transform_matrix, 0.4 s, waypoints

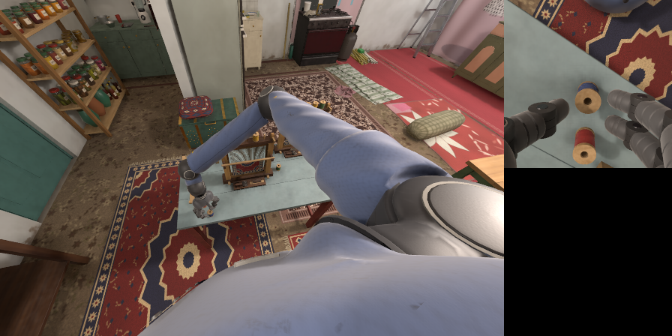R 571 47 77, -1 0 -100, -30 95 0, 39, tips 0 -32 177, 15 30 179, -15 30 179. Base. Head -23 53. Camera 125 -32 996, 54 -23 -81, -40 -92 0
matrix: -0.953 -0.304 -0.006 0.571 -0.304 0.953 -0.003 0.047 0.006 -0.001 -1.000 0.077; gripper: 0.039; thumb: 0.000 -0.032 0.177; index: 0.015 0.030 0.179; middle: -0.015 0.030 0.179
base: 0.000 0.000 0.000
head: -0.407 0.933

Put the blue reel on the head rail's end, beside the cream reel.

matrix: -0.953 -0.304 -0.005 0.570 -0.304 0.953 -0.001 0.045 0.005 0.000 -1.000 0.034; index: 0.015 0.030 0.178
head: -0.405 0.933
